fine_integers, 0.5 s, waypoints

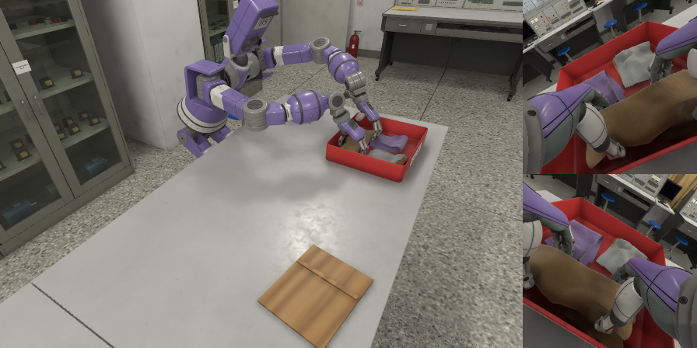R 685 -57 829, -14 14 -98, 99 0 -14, 75, tips 15 2 124, 21 92 125, 4 92 126, -13 92 122. L 691 74 828, -14 -14 -98, -99 0 14, 75, tips 15 -1 125, 21 -92 125, 4 -92 125, -12 -92 122. Base. Camera 1008 -1211 1543, -45 68 -59, 85 53 -4
68463,-5684,82935,-20942,-20708,-20,7517,1480,170,12447,2079,9181,12517,373,9194,12555,-1258,9199,12168,69062,7372,82841,20868,-20737,-7,7542,1469,-148,12471,2114,-9171,12515,362,-9211,12518,-1247,-9191,12156,0,0,0

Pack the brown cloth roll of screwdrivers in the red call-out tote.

68463,-5684,84535,-20936,-20835,-87,7562,1503,102,12432,2093,9228,12531,367,9215,12555,-1253,9209,12150,69062,7372,84441,20913,-20793,94,7586,1507,-136,12453,2109,-9175,12511,422,-9202,12504,-1244,-9237,12135,0,-21,-1
